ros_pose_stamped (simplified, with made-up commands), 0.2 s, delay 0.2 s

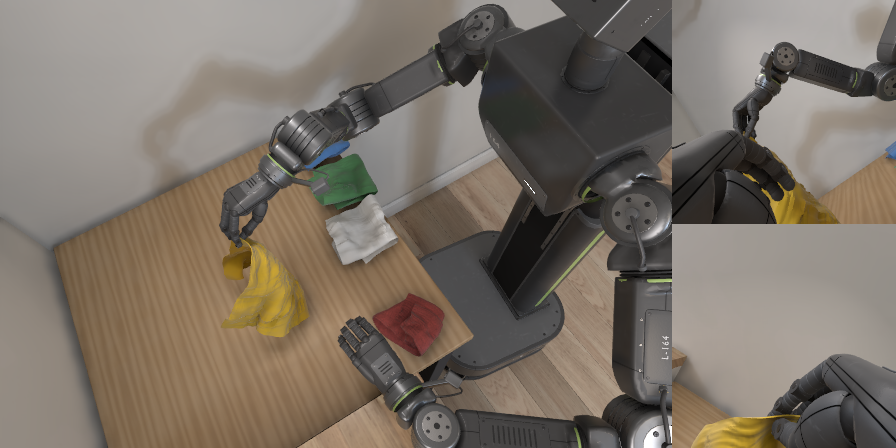R 633 -46 1122, 43 29 -85, 88 9 47, 0, tips 12 43 100, 18 48 106, 3 45 104, -10 41 102, -23 42 92. L 502 152 1002, 13 -71 -69, -22 66 -72, 30, tips 13 -18 104, 18 -61 105, 4 -60 105, -10 -61 103, -23 -63 92. Base. Camera 567 368 1802, -11 -48 -87, -92 38 -9
right_pose: {position: {x: 0.6330, y: -0.0458, z: 1.1221}, orientation: {x: 0.621, y: 0.735, z: 0.261, w: 0.073}}
right_gripper: {position: 0.0000}
right_thumb: {thumb_x: 0.0125, thumb_y: 0.0429, thumb_z: 0.1003}
right_index: {index_x: 0.0185, index_y: 0.0480, index_z: 0.1058}
right_middle: {middle_x: 0.0026, middle_y: 0.0446, middle_z: 0.1043}
right_ring: {ring_x: -0.0104, ring_y: 0.0406, ring_z: 0.1023}
right_little: {little_x: -0.0235, little_y: 0.0422, little_z: 0.0916}
left_pose: {position: {x: 0.5025, y: 0.1525, z: 1.0018}, orientation: {x: -0.126, y: 0.911, z: -0.392, w: 0.018}}
left_gripper: {position: 0.0298}
left_thumb: {thumb_x: 0.0126, thumb_y: -0.0181, thumb_z: 0.1044}
left_index: {index_x: 0.0177, index_y: -0.0606, index_z: 0.1052}
left_middle: {middle_x: 0.0038, middle_y: -0.0604, middle_z: 0.1053}
left_ring: {ring_x: -0.0105, ring_y: -0.0609, ring_z: 0.1025}
left_little: {little_x: -0.0232, little_y: -0.0627, little_z: 0.0918}
base: {forward: 0.0000, left: 0.0000, turn_left: 0.000}

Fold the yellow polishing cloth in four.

right_pose: {position: {x: 0.5982, y: -0.1005, z: 1.1785}, orientation: {x: 0.639, y: 0.712, z: 0.278, w: 0.083}}
right_gripper: {position: 0.0005}
right_thumb: {thumb_x: 0.0176, thumb_y: 0.0651, thumb_z: 0.0857}
right_index: {index_x: 0.0160, index_y: 0.0256, index_z: 0.0947}
right_middle: {middle_x: 0.0038, middle_y: 0.0366, middle_z: 0.1001}
right_ring: {ring_x: -0.0104, ring_y: 0.0405, ring_z: 0.1023}
left_pose: {position: {x: 0.5119, y: 0.1412, z: 1.0015}, orientation: {x: -0.077, y: 0.902, z: -0.426, w: 0.002}}
left_gripper: {position: 0.0295}
left_thumb: {thumb_x: 0.0127, thumb_y: -0.0178, thumb_z: 0.1044}
left_index: {index_x: 0.0177, index_y: -0.0608, index_z: 0.1053}
left_middle: {middle_x: 0.0037, middle_y: -0.0604, middle_z: 0.1054}
left_ring: {ring_x: -0.0105, ring_y: -0.0615, ring_z: 0.1026}
left_little: {little_x: -0.0232, little_y: -0.0630, little_z: 0.0918}
base: {forward: -0.0001, left: 0.0000, turn_left: 0.000}
